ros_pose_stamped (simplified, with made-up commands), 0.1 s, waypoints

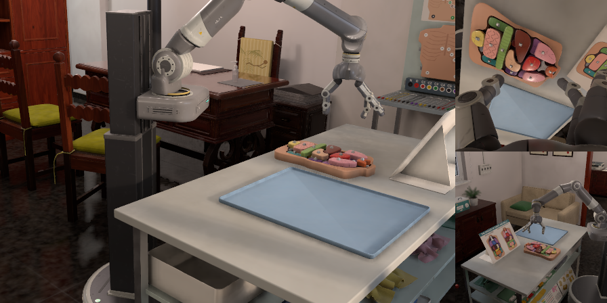R 674 90 1029, 0 0 -100, 99 -12 0, 109, tips 0 -67 176, 30 123 159, 0 65 178, -30 124 157. Base. Camera 596 -1759 1450, -17 93 -31, 98 19 4
pose: {position: {x: 0.6742, y: 0.0898, z: 1.0294}, orientation: {x: 0.747, y: 0.664, z: 0.000, w: 0.002}}
gripper: {position: 0.1091}
thumb: {thumb_x: 0.0000, thumb_y: -0.0673, thumb_z: 0.1760}
index: {index_x: 0.0303, index_y: 0.1226, index_z: 0.1589}
middle: {middle_x: 0.0000, middle_y: 0.0650, middle_z: 0.1784}
ring: {ring_x: -0.0303, ring_y: 0.1245, ring_z: 0.1572}
base: {forward: 0.0000, left: 0.0000, turn_left: 0.000}

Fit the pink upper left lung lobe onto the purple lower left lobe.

finished: true
